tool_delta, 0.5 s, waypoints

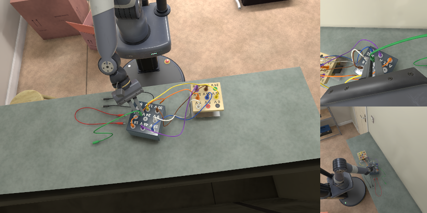R -144 782 282, 36 75 -56, -85 2 -53, 10. Base. Camera 968, -7 93 36, 100 8 0

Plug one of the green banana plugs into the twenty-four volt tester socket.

R480493525499499499491 B500500500
